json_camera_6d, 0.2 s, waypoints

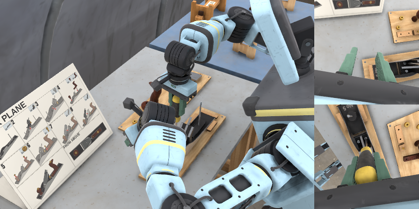R 65 15 1292, -1 77 64, -75 -43 51, 29. L -68 105 1210, -34 35 87, 79 -39 47, 38. Base. Camera 1025, 0 -78 -63
{"right": {"position": [0.065, 0.015, 1.292], "rotation": [-0.665, 0.474, -0.577, -0.747, -0.431, 0.507], "gripper": 0.029}, "left": {"position": [-0.068, 0.105, 1.210], "rotation": [-0.503, -0.852, 0.146, 0.794, -0.388, 0.468], "gripper": 0.038}, "base": [0.000, 0.000, 0.000]}

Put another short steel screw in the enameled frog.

{"right": {"position": [0.065, 0.015, 1.292], "rotation": [-0.213, 0.619, -0.756, -0.977, -0.145, 0.157], "gripper": 0.000}, "left": {"position": [-0.068, 0.105, 1.210], "rotation": [-0.503, -0.852, 0.145, 0.794, -0.389, 0.468], "gripper": 0.038}, "base": [0.000, 0.000, 0.000]}
